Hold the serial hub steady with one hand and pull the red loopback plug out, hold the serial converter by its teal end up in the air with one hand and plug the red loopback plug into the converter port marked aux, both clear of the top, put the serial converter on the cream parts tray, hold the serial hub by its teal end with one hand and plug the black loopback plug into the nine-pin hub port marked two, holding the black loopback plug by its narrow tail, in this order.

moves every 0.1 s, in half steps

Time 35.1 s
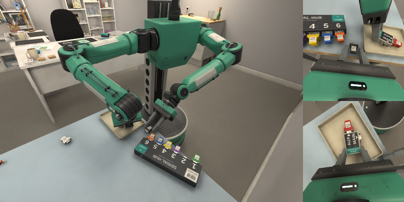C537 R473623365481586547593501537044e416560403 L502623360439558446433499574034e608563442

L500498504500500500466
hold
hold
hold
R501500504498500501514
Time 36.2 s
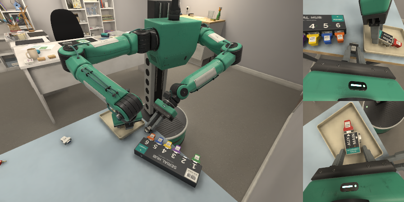C537 R473623365480586547593501537058e416560403 L502623360439558446433499574018e608563442

R503450497497496499534 L506458500
R518454474489476493500 L529448485500494500500e511464502
R534470449481454490500 L556454466500486500500e518466504
R546484436478444487500e537490469 L582472450500480500500
R549494432478442482500e537490469 L593492441500478500500
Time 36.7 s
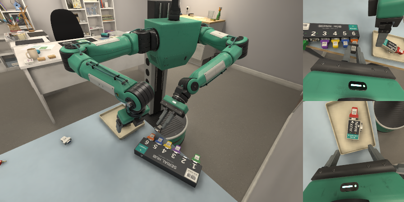C537 R481614353476593527575500566092e421558399 L515612351445558439425499566018e612555443

R551496432480440480500e531492475 L599498439497476499500
R551496432481440479500 L593500441497476499500
R548496439483444478500 L583500449500480500500
R544498447488452479500 L570500459500484500500
R535498461492464484500 L551498470500488500500
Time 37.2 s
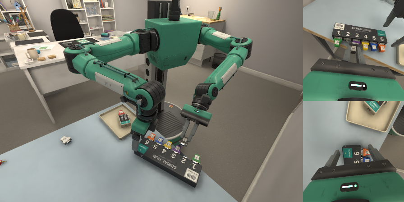C537 R493614338485599505537500593092e428557394 L536613338457558431415499553018e619557444

R522496474493476488500 L532498482500492500500
R512496487497486493500 L518498491500494500500
R507498495499492496500 L510498498
R504498499
L503498503
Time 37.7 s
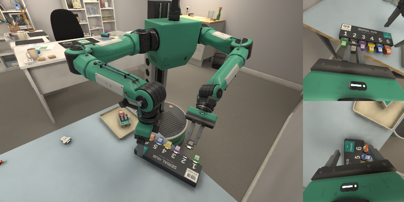C537 R496614333491600501524501597092e429557393 L541613334460558429413499549018e619557444

hold
hold
hold
R501510504 L496510501
R501520504 L495522498
R501520502 L494524496498500501500
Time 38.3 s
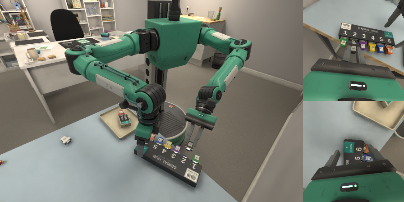C537 R496616333491600501524501597092e429558393 L541615334460558429413499549018e618559444

R501516502 L497520497
R501510504 L498514501
R501504504 L499506503
hold
hold
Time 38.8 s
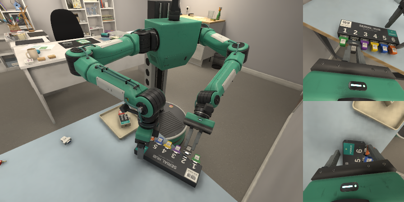C537 R496619333491600501524501597092e429559393 L540619332460557429413499549018e616562444

R501498502500500500483
hold
hold
hold
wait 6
L495500498
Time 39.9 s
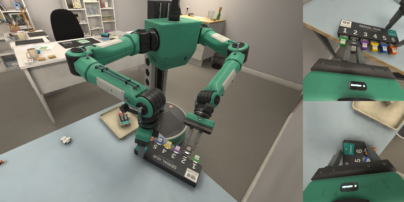C537 R496620333491600501524501597078e429559393 L540619332460557429413499549018e616562444

L492500490e474504495
L491500488500498500500
R501498504498498501500 L494498489499498498500
R502498506 L493498494
R502498506500496500490 L496498495
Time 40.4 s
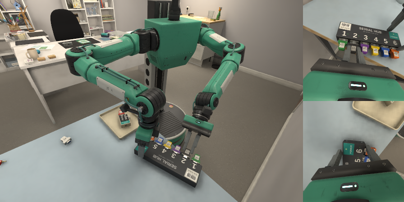C537 R496619333490600501524502597078e429559393 L538620329461558429412500548018e611563442

R503500507502492499490 L496498495
R504500509502490499490 L497498497
R506500511502488499500 L494498496
R506502511504486499500 L493498494
R507504512504484499500 L493498492
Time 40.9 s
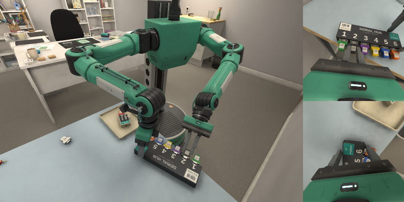C537 R496620333491600501523501597079e429559393 L538620328461558429412500548018e610564442

R508504514504482499500 L493498492
R510506515506482498500 L493498492
R512506515506480498500 L491498493
L492498495
R513506512
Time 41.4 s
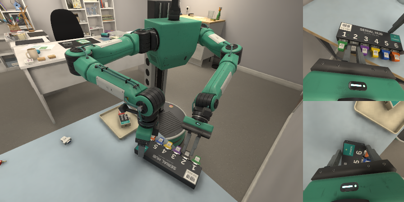C537 R496620334490600500518502598081e428559393 L537620327461559429412500548018e608565442

hold
hold
R512504508506492498500 L494498500
R509502507504496499507 L494498502
R508500504501502497500 L496498506
R506496500499508498500 L497498510499500503510
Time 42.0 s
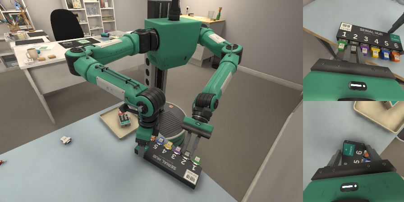C537 R496620334490600501520501598081e429559393 L537620327461558428412500548018e609565442

R504496499500512500500 L500498511501502502509
R501496497500514500500e507494495 L500496511e503508501
R500496500499518498500 L503496507500500500500e501502502
R500496500500522500500 L501496508
R499498503500524500500 L507490519
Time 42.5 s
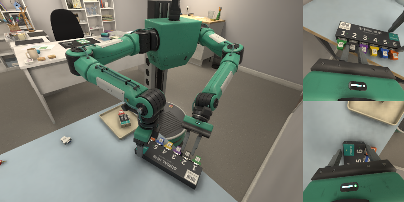C537 R496620333491600503534501594078e429558392 L537620328460558429412500548027e610564442

L511488519
hold
R501496504
L499498503
R501498502500504500460 L504494509
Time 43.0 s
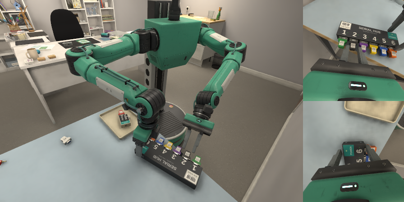C537 R496620334491600503540501592078e429558393 L539619330460558429412500548027e613562443

R503496503500520500460 L514482525
R503496503500528500490 L523464538
R501496504500518500490 L527440548
R498496501500502500490 L527422550
R489496487500488500490 L527418548e549440522
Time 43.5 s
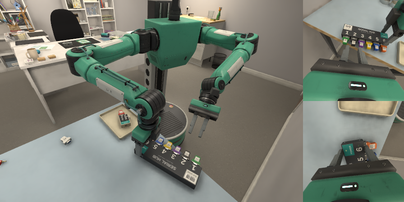C537 R497620333492600504551501586070e430559392 L544607339461558428412500548027e625551447

R481496471498474501490 L523428543e538442522
R477496462498466501500 L516448532
R476496458498462501500 L510466522
R474496454498460501500 L505478513
R474496454498460501500 L503486507
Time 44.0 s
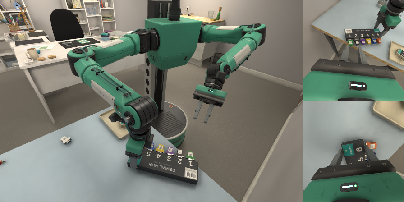C537 R490620321491600501519500598070e431559391 L548594346460558429412500548027e633541451

R475496456498462501500 L502494506
R473498457498460501500
R472498455498460501500
R472498455496460501500e517496489
R472498455496460501500
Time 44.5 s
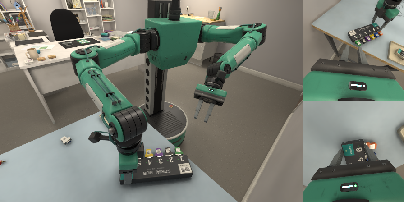C537 R484619310491600499486500599070e435559389 L549594346460558429412500548027e633541451

R474498459498462501500
R479498467498470501500
R485498476496478500500
R490498485497486499500
R493498492498492501514
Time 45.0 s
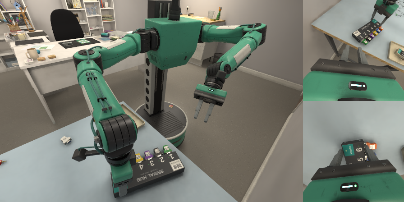C537 R479619301492600496462500592070e439559387 L549594346460558429412500548027e633541451

R497498497498494501500
hold
hold
hold
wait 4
R503496503
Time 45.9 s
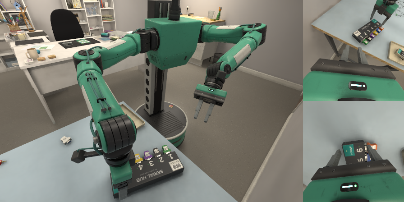C537 R478620301492600496460501591084e439559387 L549594346460558429412500548027e633541451

hold
R501496504
hold
hold
R501482504
R500464506
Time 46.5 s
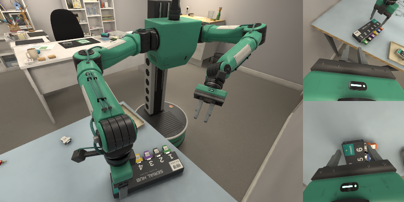C537 R478619301492600496460501591084e439559387 L549594346460558429412500548027e633541451

R501444521
R501428538
R502426544e477474513
R500434540
R501450532
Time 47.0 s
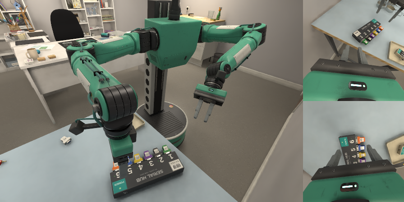C537 R479601309492600495460501592084e432553391 L548594346460558429413500548027e633541451

R501468521
R503482514
R501486508
R500490506
hold
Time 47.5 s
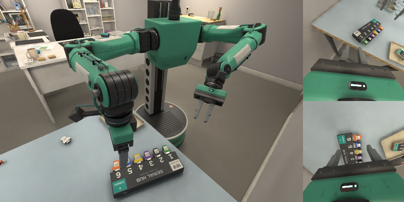C537 R479597312492600495460501592084e430552392 L549594346460558429412500548027e633541451

hold
hold
hold
hold
hold
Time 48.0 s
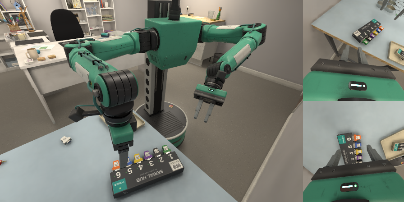C537 R479597312492600496460501592084e430552392 L549594346460558429412500548027e633541451

hold
hold
